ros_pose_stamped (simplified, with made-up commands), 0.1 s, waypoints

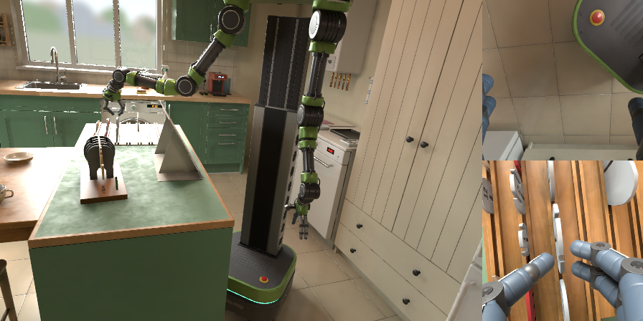R 238 -828 1028, -37 -19 -91, -69 71 13, 16, tips 0 -17 146, 12 16 146, -12 16 147. L 145 265 629, 8 5 -100, -82 -56 -10, 126, tips 0 75 145, 12 -74 147, -12 -74 147. Base. Camera 1456 514 1427, -86 -39 -34, -44 89 9
right_pose: {position: {x: 0.2377, y: -0.8276, z: 1.0283}, orientation: {x: 0.377, y: -0.901, z: 0.018, w: 0.212}}
right_gripper: {position: 0.0157}
right_thumb: {thumb_x: 0.0000, thumb_y: -0.0170, thumb_z: 0.1456}
right_index: {index_x: 0.0115, index_y: 0.0161, index_z: 0.1465}
right_middle: {middle_x: -0.0115, middle_y: 0.0155, middle_z: 0.1466}
left_pose: {position: {x: 0.1445, y: 0.2652, z: 0.6287}, orientation: {x: -0.884, y: 0.466, z: -0.022, w: 0.043}}
left_gripper: {position: 0.1261}
left_thumb: {thumb_x: 0.0000, thumb_y: 0.0752, thumb_z: 0.1454}
left_index: {index_x: 0.0115, index_y: -0.0741, index_z: 0.1465}
left_middle: {middle_x: -0.0115, middle_y: -0.0741, middle_z: 0.1465}
base: {forward: 0.0000, left: 0.0000, turn_left: 0.000}

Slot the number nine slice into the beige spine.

right_pose: {position: {x: 0.2300, y: -0.8338, z: 1.0121}, orientation: {x: 0.365, y: -0.905, z: 0.017, w: 0.218}}
right_gripper: {position: 0.0164}
right_thumb: {thumb_x: 0.0000, thumb_y: -0.0174, thumb_z: 0.1456}
right_index: {index_x: 0.0115, index_y: 0.0167, index_z: 0.1469}
right_middle: {middle_x: -0.0115, middle_y: 0.0153, middle_z: 0.1466}
left_pose: {position: {x: 0.1452, y: 0.2661, z: 0.6282}, orientation: {x: -0.885, y: 0.463, z: -0.023, w: 0.044}}
base: {forward: 0.0001, left: -0.0002, turn_left: 0.000}
